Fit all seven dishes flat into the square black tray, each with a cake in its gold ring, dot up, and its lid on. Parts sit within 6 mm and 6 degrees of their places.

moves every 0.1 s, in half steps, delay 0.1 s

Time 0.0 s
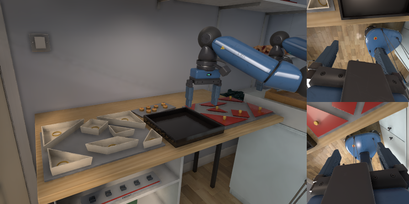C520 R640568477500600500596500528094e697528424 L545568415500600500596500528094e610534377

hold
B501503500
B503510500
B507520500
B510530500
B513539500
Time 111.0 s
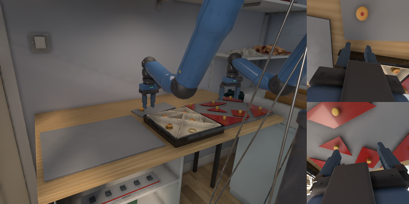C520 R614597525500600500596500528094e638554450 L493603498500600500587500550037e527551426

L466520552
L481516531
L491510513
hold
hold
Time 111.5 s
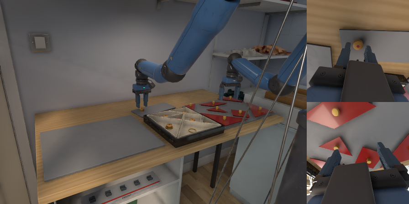C520 R614597525500600500596500528094e638554450 L485607510500600500587500550037e520540439

hold
L502508501
L502514501
L502514501
L500514500500500500491
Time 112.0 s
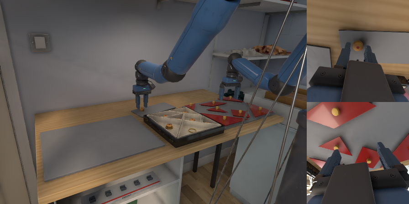C520 R614597525500600500596500528094e638554450 L485609510500600500587500550037e520540439

L500510500
L500504500
hold
hold
hold
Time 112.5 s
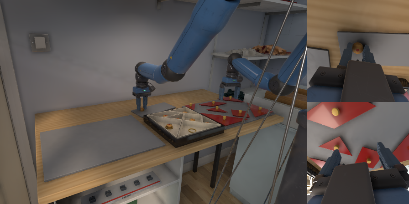C520 R614597525500600500596500528094e638554450 L485611511500600500587500550028e520540439

hold
hold
hold
L500500500500500500497
L500500500500500500497
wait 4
L501478498
L502458497
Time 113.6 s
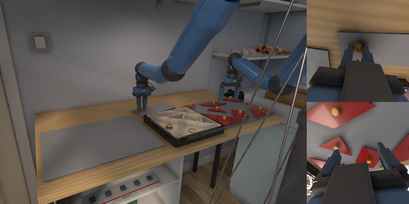C520 R614597525500600500596500528094e638554450 L485611511500600500587500550025e520540440

L510452490500502500500
L524458476500504500500
L546470454500508500500
L566482434500512500500
L582492418498516499500
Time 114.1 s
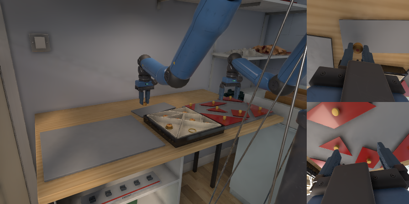C520 R614597525500600500596500528094e638554450 L490600505500600501588500547025e524546432

L590500409498516499500
L593502409498516499500
L593502409498516499500
L593502409498518499500
L592502406498518499500
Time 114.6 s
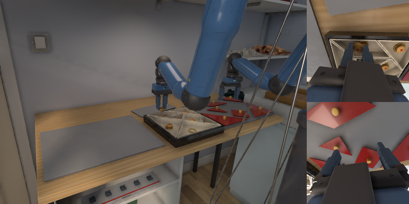C520 R614597525500600500596500528094e638554450 L512599484500600501594500535025e539559407

L592502406498516499500
L590504409500516500500
L585508416500516500500
L574510425498514499500
L553510444498510499500
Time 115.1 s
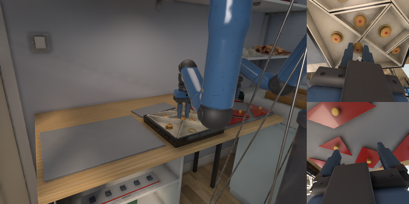C520 R614597525500600500596500528094e638554450 L536600459499600501598501520025e547562380

L533510467499506497500
L515506486
L505502496
hold
hold
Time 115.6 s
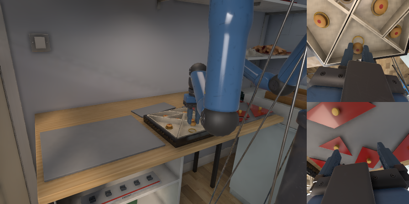C520 R614597525500600500596500528094e638554450 L547602449500600500599500513025e546561370

L503508499
L503518499499500502500
L500526500
L500528500
L500524500
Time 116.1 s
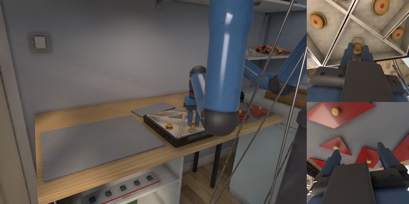C520 R614597525500600500596500528094e638554450 L547605449500600500599501513025e546561370

L500518500
L501510498
L501504498500500500505
hold
hold
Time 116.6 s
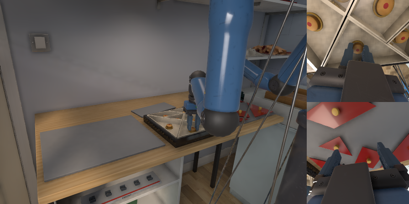C520 R614597525500600500596500528094e638554450 L547610449500600500599501513025e546561369

hold
hold
hold
R506506512502498501500 L500478500
R513514526503496502460 L498458499
R525518549508494506460 L487462498
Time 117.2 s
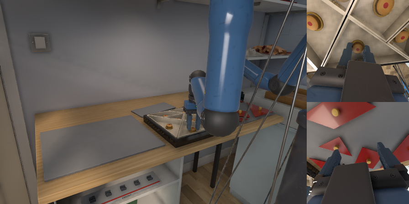C520 R614597526500600501596500528094e638554451 L547608449500600500599500513030e546561370

R535516573513490506460 L471478497
R545508592515486506500 L444488493
R550502603519484508460 L419494487500500500540
R552500607519484508467 L398498482500500500540
R552502607520484506500 L386500479500500500540
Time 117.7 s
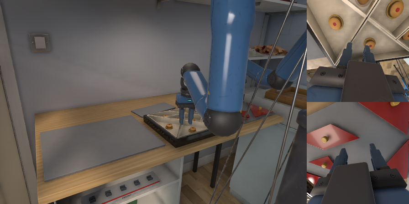C520 R623601544494599510593502537058e642549461 L538602447500600500599500513030e549561370

R546506598520486506500 L381500478499500502540
R541510582517490504500 L380500480501500503540
R529510559512492504500 L380500480501500503528
R516508536508494503500 L378498479
R509504516 L378496479
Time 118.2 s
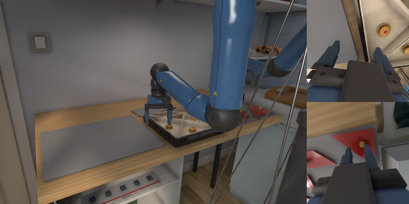C520 R636603570485596524587501549032e647539477 L503602441501600500599499513094e551562380

L380494480499500502500
L390486482
L407480484
L435480489
L460482494
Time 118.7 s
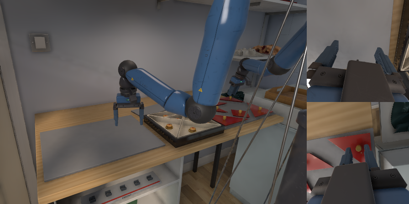C520 R637604572485596525586500550032e648537478 L473599436501600500599499513094e536561392

L482490497
hold
hold
hold
hold
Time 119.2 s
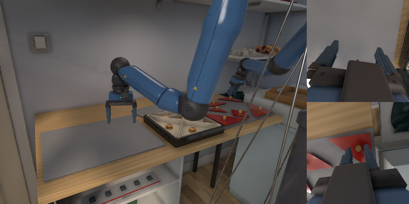C520 R637604572485596525586500550032e648537478 L468597435500600500599500513094e532561394

R499510502501502498500
R501520503 L500498500
R502522501
R502520501500500500474
R500514500
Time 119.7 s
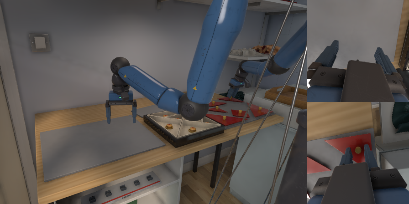C520 R637608573486596526587500550032e648536479 L468597435500600500599500513094e532561394

R500506500
hold
hold
hold
hold
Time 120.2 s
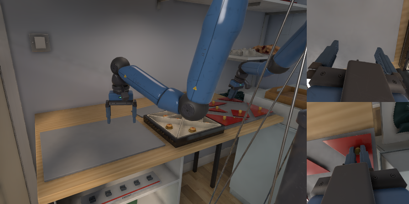C520 R637609573486596526587500550014e648536479 L468597435500600500599500513094e532561394

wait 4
R501496498
hold
hold
hold
R500488500
R500474500
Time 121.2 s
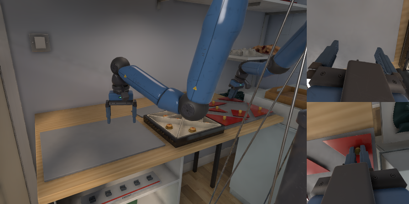C520 R637609573486596526587500550014e648536479 L468597435500600500599500513094e532561394

R501462498
R499454497
R490456490
R477462481
R456474465
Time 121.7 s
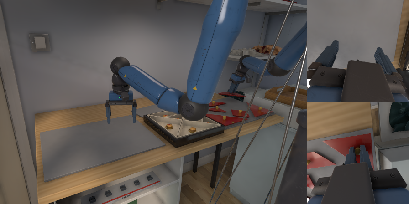C520 R636598571486595526587500550014e648539477 L468597435500600500599500513094e532561394

R439484448
R422494434
R412498427
R407500423
R407500423500498500500
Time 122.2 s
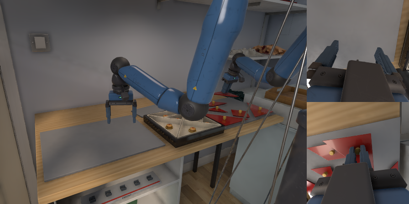C520 R616595555486595526587499549014e641548463 L468597435500600500599500513094e532561394

R409500424 L500500500
R409500424
R410500423
R410500423499498502500
R409500424
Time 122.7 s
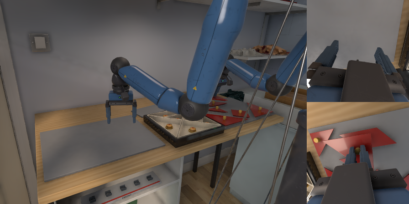C520 R591595534486595526587499550014e634554449 L468597435500600500599500513094e532561394

R409500424
R407500423
R409500424
R410502423500498500500
R412504424
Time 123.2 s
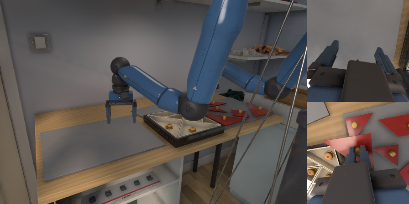C520 R565595513486595526586499551014e628556441 L468597435500600500599500513094e532561394

R419510431
R429514441
R451514459
R470512477
R487506491
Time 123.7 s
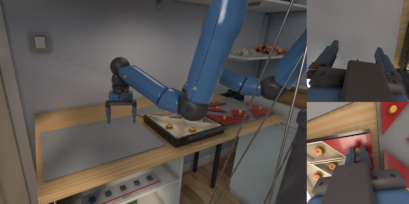C520 R547599497486595526586499551014e620555436 L468597435500600500599500513094e532561394

R498500496
hold
hold
R498506499500498500500
R499514497
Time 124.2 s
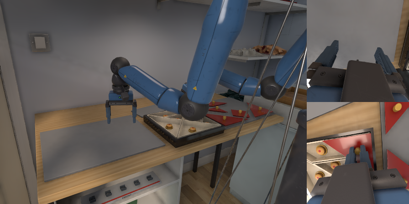C520 R546599496485595526586499551014e619555436 L468597435500600500599500513094e532561394

R499514497500498500500
R500512500
R500508500
R500504500500500500512
hold
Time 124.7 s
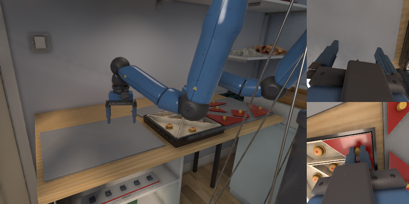C520 R545603496485595526585499552014e620555436 L468597435500600500599500513094e532561394

hold
hold
hold
hold
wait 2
R500476500
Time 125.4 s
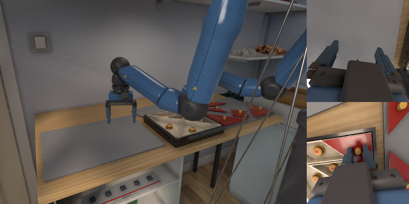C520 R545603496485596526585499553026e620555436 L468597435500600500599500513094e532561394

R503456499
R514462505499492497500
R528480512498482492506
R553490525497468486500
R580494536495452482500
